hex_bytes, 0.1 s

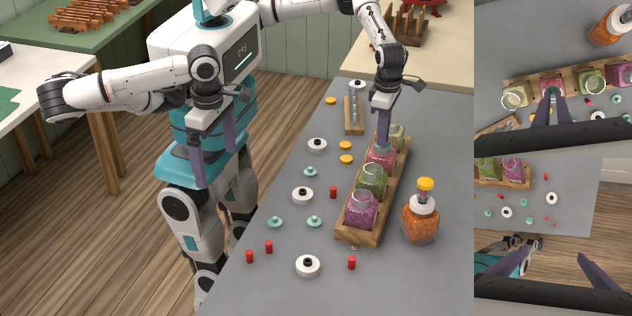R -109 799 1030, 0 100 0, -46 0 -89, 128. L 333 958 1304, 0 100 0, -46 0 -89, 14. Base. Camera 1096, -5 61 79, 100 8 0

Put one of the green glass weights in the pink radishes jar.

8008008008008008000008007FF833800800800FFB800800800
